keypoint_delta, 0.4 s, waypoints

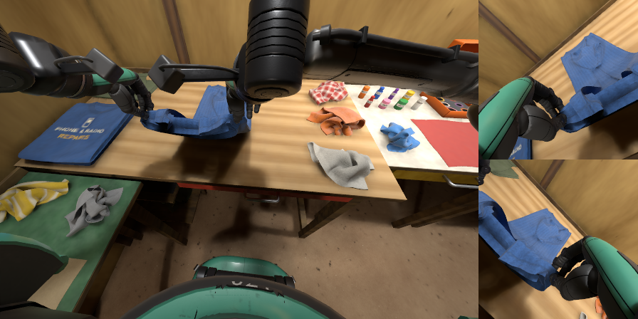R -6 229 287, -2 99 16, -16 -16 97, 0, tips 18 45 122, 23 60 126, 4 59 126, -13 52 122, -28 54 109. L -226 233 309, 1 99 15, -11 15 -98, 0, tips 17 -45 122, 22 -61 126, 4 -59 125, -12 -53 122, -28 -56 109. Base. Head 6 46. Camera 1282, -1 80 60, 100 1 0

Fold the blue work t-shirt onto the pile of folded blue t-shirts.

R501463503499499511500498511t502526486i496479492m501489495r500500500l500500500 L500463505502500508502498507t502475487i498519492m500509496r500500500l500500500 B500500500
